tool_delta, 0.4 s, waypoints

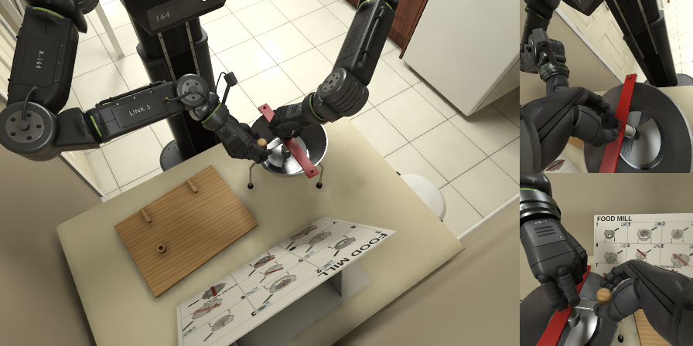R -2 674 432, 63 75 21, 31 0 -95, 28, tips 12 19 104, 20 60 106, 5 60 105, -9 34 55, -18 33 50. L 56 676 469, -1 100 0, 98 1 -21, 21, tips 12 -22 104, 20 -56 105, 6 -55 105, -8 -36 47, -18 -35 43. Base. Camera 857, -1 88 47, 100 1 0

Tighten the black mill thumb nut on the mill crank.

R500500500500500500499t501501501i500500500m500500500r500500500l500500500 L500501499499500441504t500503500i500498500m500497500r500500500l501501501 B500500500
